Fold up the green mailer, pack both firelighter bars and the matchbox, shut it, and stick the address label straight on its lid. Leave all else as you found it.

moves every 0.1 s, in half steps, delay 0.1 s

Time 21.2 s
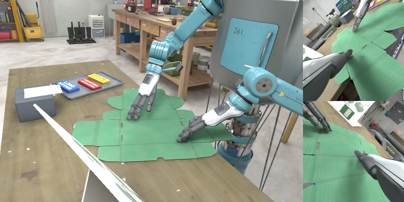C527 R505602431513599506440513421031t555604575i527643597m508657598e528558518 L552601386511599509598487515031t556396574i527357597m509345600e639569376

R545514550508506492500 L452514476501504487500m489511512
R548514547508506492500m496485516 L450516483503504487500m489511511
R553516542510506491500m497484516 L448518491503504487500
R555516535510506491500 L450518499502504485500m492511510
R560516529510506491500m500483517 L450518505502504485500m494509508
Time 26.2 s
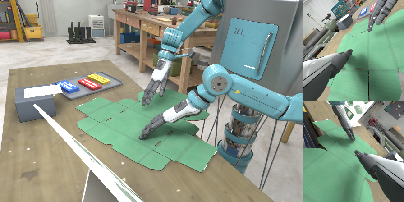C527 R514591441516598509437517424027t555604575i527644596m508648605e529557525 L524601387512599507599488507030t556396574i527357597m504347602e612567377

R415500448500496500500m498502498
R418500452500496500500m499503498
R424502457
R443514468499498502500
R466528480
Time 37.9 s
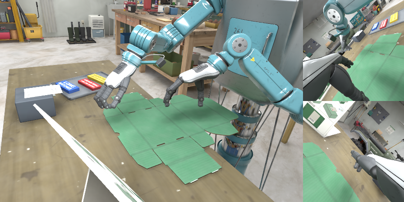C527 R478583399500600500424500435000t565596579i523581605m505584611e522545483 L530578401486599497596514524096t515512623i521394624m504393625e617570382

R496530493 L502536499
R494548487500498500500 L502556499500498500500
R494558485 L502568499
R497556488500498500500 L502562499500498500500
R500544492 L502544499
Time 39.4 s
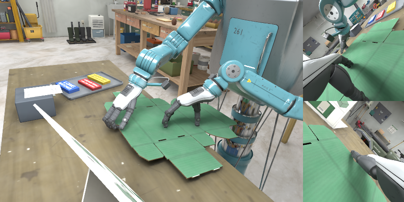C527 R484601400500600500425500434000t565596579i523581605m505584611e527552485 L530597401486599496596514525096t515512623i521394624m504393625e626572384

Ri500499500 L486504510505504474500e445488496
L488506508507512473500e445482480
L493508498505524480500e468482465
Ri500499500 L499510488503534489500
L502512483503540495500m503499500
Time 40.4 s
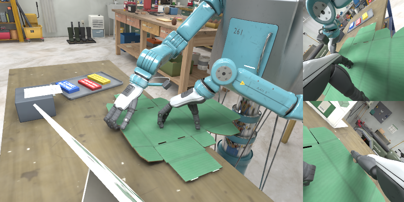C527 R485601400501600501425501434000t565596579i523580605m505584611e527552485 L528597397503600499598497482096t515512623i521394624m504396625e616564369

L502522485502534501500m502496500
L503526489505524503500
L503524495502514501500m502495500
Ri501500499 Lm502495501
hold
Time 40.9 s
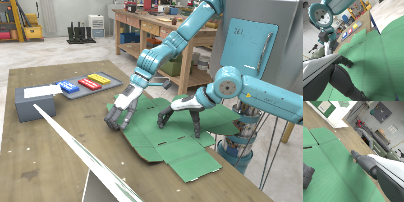C527 R485601400501600501425501434000t565596579i523580605m505584611e527552485 L528598393496600501591504458096t516513623i521394624m505394625e619561363

L504518501m501496501
R500496500i500500498
R505488505498492501500 Lm500498500
R513478511498486501500 Lt499499500m500499500
R522466513500478500500
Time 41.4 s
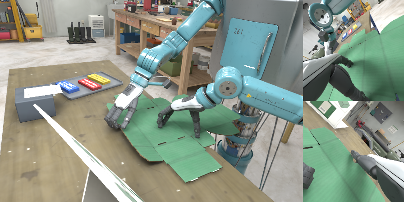C527 R485600401500600500426500432000t565596579i523581605m505584611e527552486 L528598394496600501591504458096t516513623i521394624m505392625e619561363

R528460511500474500500i501497499 Lt499498500m500500501
R534462511500472500500 Lm499500501
R541468514500472500500i501496499
R548480516500470500500 Lt500496501m499501501
R551492519500470500500i500496499 Lt500495501m499502501
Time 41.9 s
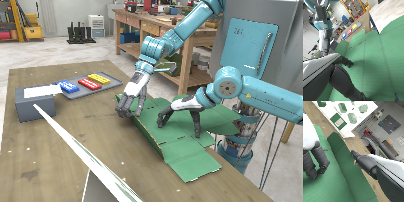C527 R492591404500600500443500418000t565596579i523582605m505584611e524552494 L528598394497600501591503458096t515513622i521394624m505391625e619561363

R551506519500472500500 Lt500494501
R548516518501474498500i500496500 Lm499503501
R537524515501480498500
R525522508 Lm499505501
R508508500i501501501 Lt501496501
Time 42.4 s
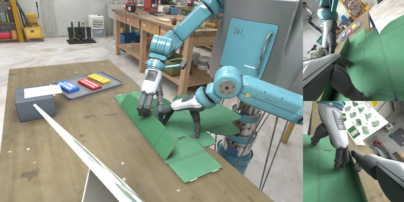C527 R505592409500600500464500407000t565596579i523578604m505584611e524555502 L528598394497600500590503457096t515511622i521394624m504391625e618561363

R488496493502504499500 Lm499505501
R465488487502516499500t501499501i501502501
R450484483502524499500i500503501 Lm500505501
R445484480502526499500i500503501 Lm500506501
R445480482502522499500i500503501
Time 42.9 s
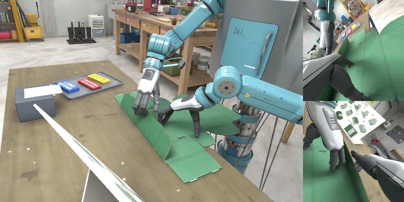C527 R500590407500600499456500410000t565596580i524578604m505584611e524553499 L528598394497600500590503457096t515511622i521394624m504392625e618561363

R461464494502514501500 Lm500507502
R481450505
R490454509i499499500 Lt501495501
R494468508e485484506 Lm499507502
R497482503 Lm499508502
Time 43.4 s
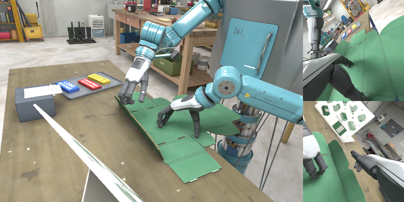C527 R492580406500600500447500415000t564596580i523581605m505584611e521549495 L528598394497600500590503457096t515511622i521394624m504392625e618561363

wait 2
Lm500509502
hold
R498500499 Lt502496501
R496500499 Lm499510502
R495500497
hold
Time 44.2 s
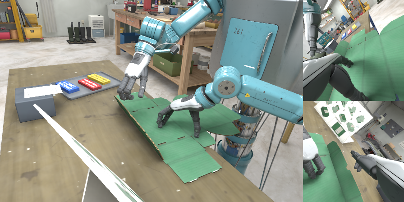C527 R492577406500600501447500415000t564596580i523580605m505584611e519547495 L528598394497600501590503457096t515511622i521394624m504392625e618561363

hold
hold
Lm500510501
hold
Lm500511501
Lm500510502
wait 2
Rt501498501i500501502
Rt511481512i500505510m500502503
Rt508450531i499515518m500507507 Lm500508502
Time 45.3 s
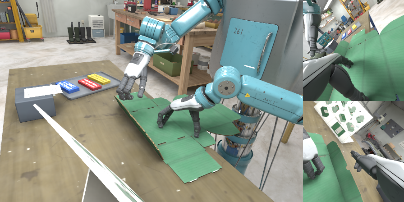C527 R491577406500600501447500415000t565595581i523581607m505584611e519547495 L527598394497600501590503457096t515511622i521394624m504394625e618561363

Rt482422542i499526515m499513511
Rt447412532i499518508m499518511
Rt445436515
Rt462467501i499499500m500508503
Rt485486497
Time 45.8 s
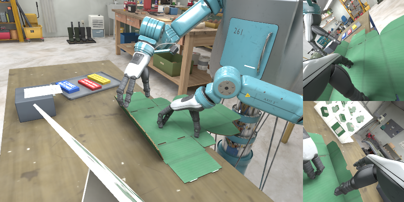C527 R491577406500600501447500415093t526496626i521604625m504604625e519547495 L527598394497600501590503457096t516511622i521394624m504394625e618561363

Rt494494498i500503499
Rt497497499
Lm499507501
Ri501500500m500499500 Lt501495502i500501500
R500500508498498501500t499505501i500493501m500494500 L504510499t500487503i500505501m500506500
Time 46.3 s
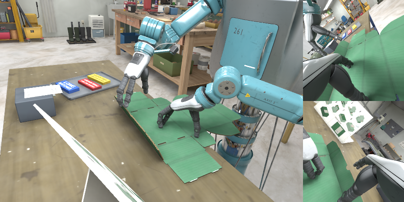C527 R491577406500600501447500415096t516488623i521605625m504606625e519547495 L528598394497600501590503457096t515511622i521394624m504394625e618561363

R501498520494492502500t500511501i500488501m500488500 L506494498t500488502i500505501
R503492541490484503500t500511501m500488500 L506472492505494496500t500490501i500508501
R506486561486476504500t500513500i500495498m500488500 L507446481512486499500t500495500i500506500m500505500
R507482579483470505500t500512500i500494499m500488500 L512444470521476501500t500496500i500506500m500505500
R508480591481466507500t500512500i500490500m500488500 L518460460529468500500t500495500i500505500m500505500
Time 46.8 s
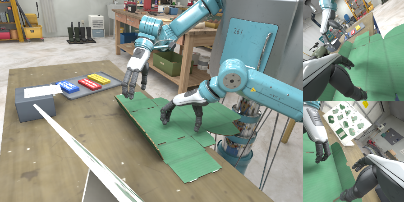C527 R492575416498600492459492409074t515502624i521592625m504591625e519549507 L529590391498600506593504464082t515499624i521404625m504402625e619559361

R510482599479464506500t500512500i500488500m500488500 L521474455532464502500t500495500i500506500m500505500
R513486600477462506500t500511500i500489500m500488500 L520478453532464502500t500495500i500506500m500505500
R524498597472466505500t500510500i500489500m500495500 L520480453534464501500t500495500i500505500m500505500
R537514589467470501500t500502500i500495500m500495500 L520480453534462501500t500496500i500506500m500505500
R548528584465474499500t500502500i500495500m500497500 L523482454532462502500t500496500i500505500m500505500
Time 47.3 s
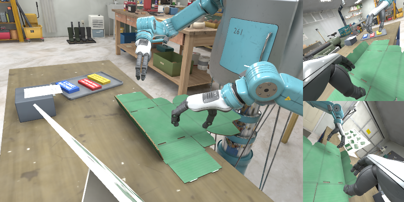C527 R497572441498595469490469405041t515519624i521575626m504575625e524545541 L534583380490593534599511499067t516492624i521412625m504409625e631559358

R551536579462478498500t500499500i500499500m500499500 L525484456532464502500t500496500i500505500m500505500
R550540577462480498500t500507499i500494499m500498499e589518561 L528490459532464504500t500496500i500505500m500505500
R550540577460480498500t500502500i500499500m500499500 L530496465533464508500t500496500i500505500m500505500
R550540567458482499500t500505499i500497499m500498499 L534506472532464510500t500496500i500505500m500505500
R543542550458488497500t500510498i500494498m500496499 L540516479530464512500i500505500m500505500
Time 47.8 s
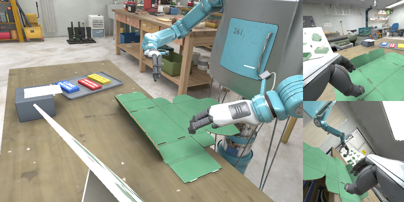C527 R511580461508578438508438422034t515522624i521570625m504572625e545546562 L541579370471579554593510535053t516487624i521420625m504417625e646560361

R535542530457494495500t499500500i500502500m500500501 L543522484529464515500t500496500i500505500m500505500
R530542512455498496500t500497501m500501501 L544524486529464517500i500505500m500505500
R527542501455502496500 L544526486529464517500t500496500i500505500m500505500e558514577
R523540494457504493500 L544526488529464515500t500496500i500505500m500505500
R518538491461504494500t500499500 L542526488529466515500t500496500i500505500m500505500
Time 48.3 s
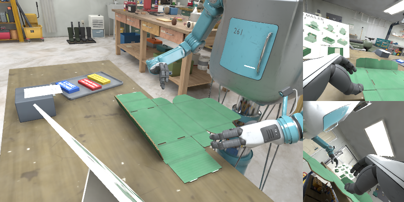C527 R519590465511547412507412454034t515522624i521572625m504572625e564561553 L552584366442556559574508567041t516482624i521428625m504424625e664564377

R516532491465502495500 L539524489526468513500t500496500i500505500m500505500
R514526492472502495500 L531520492522474511500t500496500i500505500m500505500
R509518494481502497500e504520455 L522514496515482508500t500496500i500505500m500505500
R505510496489502499500e504512470 L512508497507490504500t499496500i500505500m500505500
Lt499495500i500505500m500505500
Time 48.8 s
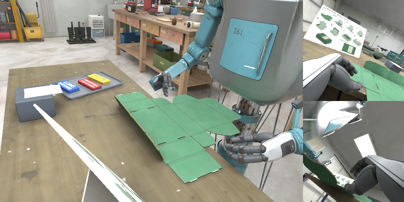C527 R523596463510521403502402479035t515522624i521572625m504572625e567570537 L559588364423538552556500583028t516476624i521435625m504432625e673564392

Lt500495500i500505500m500505500
L499500502t500495500i500505500m500505500
Lt500495500i500505500m500505500
Lt500495500i500505500m500505500
Lt500495500i500505500m500505500
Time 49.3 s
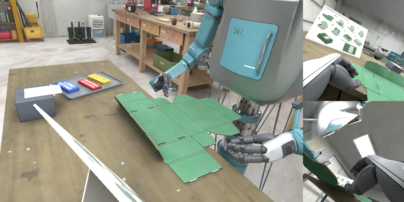C527 R523596463510521403502402479035t515522624i521572625m504572625e567571536 L559589364423538551555500583013t515469625i521443626m504440626e673564393

R502502501 Lt500495500i500506500m500505500
Lt500495500m500505500
Lt500495500m500506500
Lt500495500
Lt500495500
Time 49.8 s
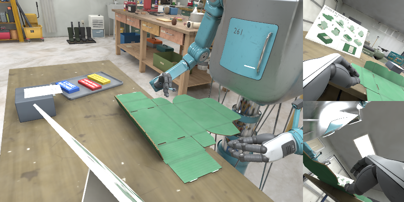C527 R523596463510521403502402479035t515522624i521572625m504572625e567571536 L559588364423538551556500583000t515462625i521449626m504448626e673564393

R501500498 Lt501491497i500506498m500503498
R502502485 Lt502480492i499514494m500507496
R504506470 Lt502480491
R506510453 Lt501488496i499509496m500503499
R509512442 Lt501498499i499503499m500499501
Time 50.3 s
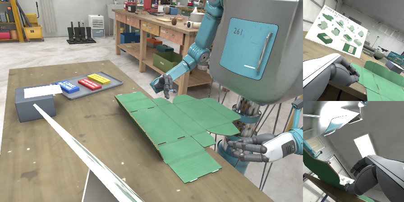C527 R524597459510521403502402479035t515522624i521572625m504572625e567571534 L559588364423538551556500583000t515456623i522450625m504452624e673564393

R509512442 Lt500500499i499501499
R508512446
R506510455 L499500502
R504508462
R504508468
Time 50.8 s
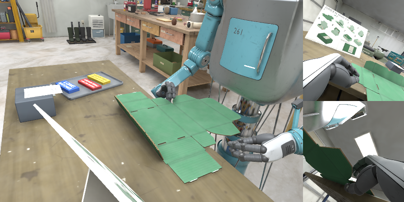C527 R526600445510521403502402480035t515522624i521572625m504572625e567574524 L559589364423538551556500583000t515459623i521449625m504451625e673564393

R503506472
hold
R501502496
R500500500
hold
Rt500503500i500497500m500497500
Rt500505500i500496500m500495500
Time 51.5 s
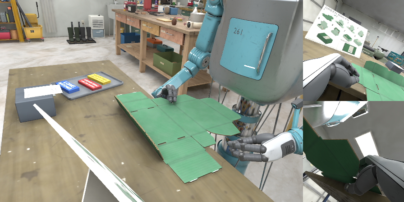C527 R526601440510521403502402479035t515522624i521572625m504572625e566574520 L559589364423538551556500583000t515459623i521449625m504451625e673564394

Ri500496500m500495500
Rt500504500i500496500m500495500
Rt500504500i500496500m500495500
Rt500504500i500496500m500495500
Rt500504500i500496500m500495500
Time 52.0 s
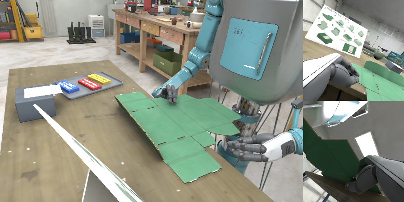C527 R526601440510521403502402479023t515528624i521566625m504565625e566574520 L559589364423538551556500583000t515459623i521449625m504451625e673564393

Rt500504500i500496500m500495500
Rt500504500i500496500m500495500 Li500503500
Rt499504500i500495500m500495500
Rt499504500i500495500m500495500
Rt500504500i500495500m500495500
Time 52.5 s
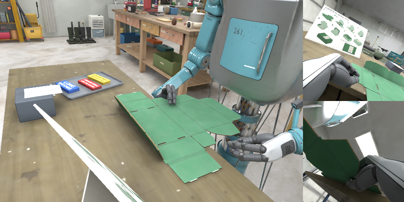C527 R526601440510521403502402479010t516534624i521560625m504557626e566574520 L559589364423538551556500583000t515459623i522449626m504451625e673564393

Rt500505500i500495500m500495500
Rt500505500i500495500
Rt500499500i500495500m500499499
Rt501508497i500496498m500496498 Lt501496500i499503499
Rt502520492i499489495m500492496
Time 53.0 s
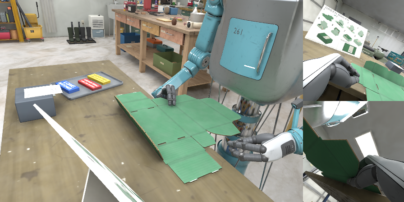C527 R526601440510521403502402479001t515537625i521553626m504553626e566574520 L559589364423538551556500583000t515459623i522450626m504451625e673564393

Rt504531485i498484491m500489494
R500500500501500498500t504531485i498483491m501489494 Lt501497499i500502499
R500496500504500493500t504531485m501488494 Lt500498499
R500492500506500484500i494485492 Li500501499
R498488499509502473500e518498528
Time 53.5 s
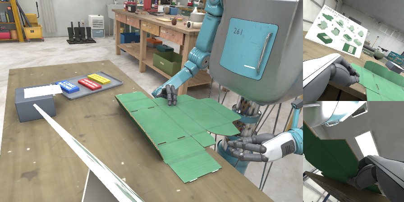C527 R526600440510522403500402478000t516539624i524550624m504552625e567574521 L559589364423538551556500583000t514460624i521451625m504451625e673564393

R496484499515502463500
R496482499519500455500
R493480498520502451500m504487493
R493482496520504451500
R491484496520504451500t506532484i497488493m504485491
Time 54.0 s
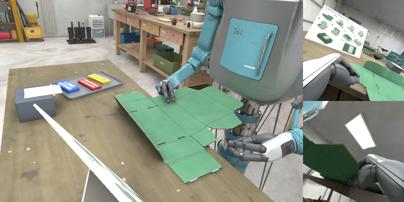C527 R525596440518530406467412466000t513538624i522549623m501553626e572573529 L559588364423538551556500583000t514460624i521451625m504451625e673564393

R488484495519502449500
R486484494519504449500e476480548 Lt501497499
R485484492522506451500t506532484i495491495
R483484490522506451500
R478486489522506451500
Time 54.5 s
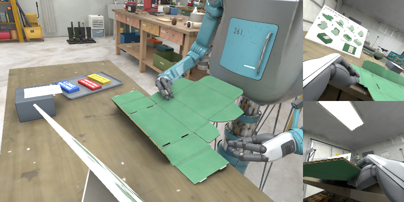C527 R523592438529535411432442455000t513538624i524546622m508557627e569569541 L559588364423538551556500583000t514460624i521452625m504451625e673564393

R476488488522506451500t510532484i499492497m497480490
R476490488524506452500 Li501499500
R476492488527506453500
R476496490525508456500t513532484i500493497m499479489 Li501498500
R475498492524506458500
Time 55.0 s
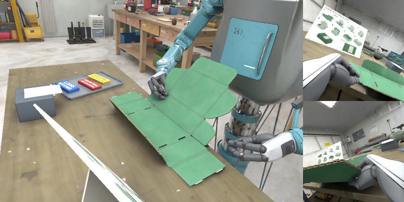C527 R518588435541536416414485451000t510538624i521546623m506557627e545556550 L559588364423538551556500583000t514460624i522452625m504451625e673564393

R477502492524504460500
R478504494527502462500
R478508494526500460500t514533484i498493496m501479488 Lt500497499
R475514490527498455500
R472520489529498453500 Li500498500
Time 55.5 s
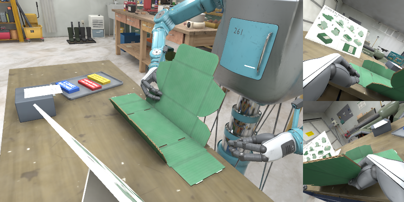C527 R512587432552535422415526455000t511538624i522546623m505557627e517533544 L559588364423538551556500583000t514460624i522452625m504451625e673564394

R470530489529498453500t514534483i499495497m501480489
R473536491529498453500
R479538493527498455500t504533484i499487493m501485493
R488532495524498460500
R494518491517498471500t500530485i499481490m501490495e491498459
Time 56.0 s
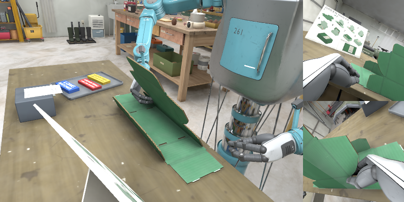C527 R504591429565527429434567466000t518539624i521551624m504552625e504518527 L559589364423538551556500583000t514460624i522452625m504451625e673564394

R500512494510498485500e499506480
R503506497502498499500e502508499
R508500500495498512500t502532484i500484491m499492495e504508515
R515496502488498524500e511516532
R520492505484498533500e517522545
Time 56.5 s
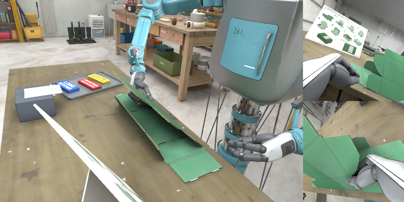C527 R503592429567525430441575470000t517538624i520549623m505550625e504518524 L559589364423538551556500583000t514460624i522452625m504451625e673564393

R525488508480498539500e522528550
R527488507478498541500e526534551 Lt500498498
R529490509479496543500
R531492508477496544500i500481490m501492496
R532494510477498544500
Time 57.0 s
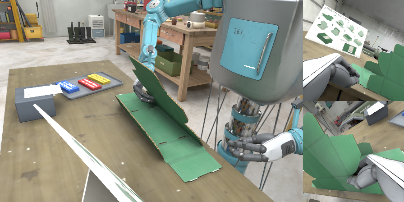C527 R507589431557534425420544459000t517539624i520550624m503551625e509524537 L559589364423538552556500583000t514461623i522452625m504451625e673564393

R532498510479498543500e563572547
R529502509478498541500e572578543
R528504511480498541500
R528508511480500541500
R528510511481500543500e534532509 L499500498
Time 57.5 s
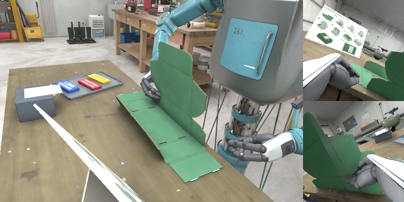C527 R512587433543537418411502454000t517539624i520550624m503551625e524540548 L559589364423538552556500583000t514461623i522452625m504451625e673564393

R528512511480498541500t500530485m502493496e523524502 Lt501497500
R525514508482498534500
R520512505488498526500
R513512503494498516500
R506510498498500509500
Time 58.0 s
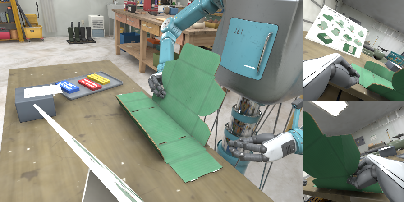C527 R517588436532535412416466457000t517539624i520550624m504551625e529545549 L559588364423538551556500583000t514461624i522452625m504451625e673564393

R503508497
hold
hold
R503508497 L500500500
R506508500 L505500503 B502500500
